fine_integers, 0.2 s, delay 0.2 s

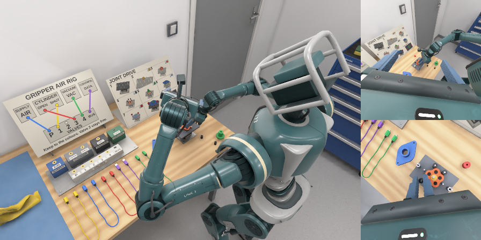R 458 84 926, 34 41 -84, 77 -63 0, 13. L 317 239 1285, 57 -69 -43, -81 -54 -21, 110. Base. Camera -155 669 1818, 53 -46 -71, -64 -76 2
45826,8395,92581,-25378,-12009,-7390,1280,31743,23858,128453,20442,-12692,14315,11000,0,0,0

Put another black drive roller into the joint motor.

45821,8397,92080,-25402,-12005,-7452,0,31718,23848,128475,20437,-12695,14319,11000,-3,14,-2
